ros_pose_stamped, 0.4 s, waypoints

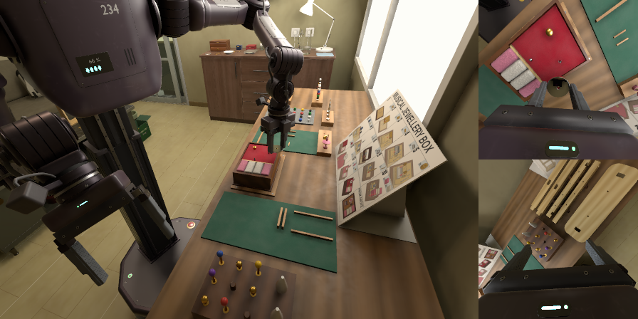R 439 -181 231, 56 7 -82, -36 -88 -32, 110. L 354 364 110, 0 0 -100, 28 96 0, 46. Base. Camera 709 -211 550, -55 59 -59, 75 65 -5
right_pose: {position: {x: 0.4385, y: -0.1810, z: 0.2307}, orientation: {x: -0.928, y: 0.224, z: -0.278, w: 0.103}}
right_gripper: {position: 0.1100}
left_pose: {position: {x: 0.3543, y: 0.3639, z: 0.1102}, orientation: {x: 0.143, y: 0.990, z: 0.000, w: 0.002}}
left_gripper: {position: 0.0460}
base: {forward: 0.0000, left: 0.0000, turn_left: 0.000}

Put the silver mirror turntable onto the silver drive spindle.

right_pose: {position: {x: 0.4394, y: -0.1813, z: 0.2303}, orientation: {x: -0.928, y: 0.224, z: -0.278, w: 0.103}}
left_pose: {position: {x: 0.3357, y: 0.3731, z: 0.0967}, orientation: {x: 0.100, y: 0.995, z: -0.003, w: -0.001}}
left_gripper: {position: 0.0382}
